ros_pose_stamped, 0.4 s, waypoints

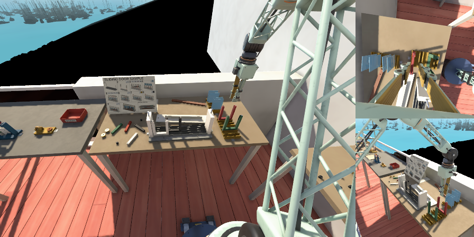R 815 -236 242, -1 1 -100, -100 0 1, 31. Base. Camera 62 204 783, 72 -5 -69, -7 -100 0
pose: {position: {x: 0.8148, y: -0.2357, z: 0.2422}, orientation: {x: -0.708, y: 0.706, z: 0.009, w: 0.001}}
gripper: {position: 0.0305}
base: {forward: 0.0000, left: 0.0000, turn_left: 0.000}

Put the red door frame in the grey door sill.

pose: {position: {x: 0.8223, y: -0.2629, z: 0.2071}, orientation: {x: -0.708, y: 0.706, z: -0.001, w: -0.001}}
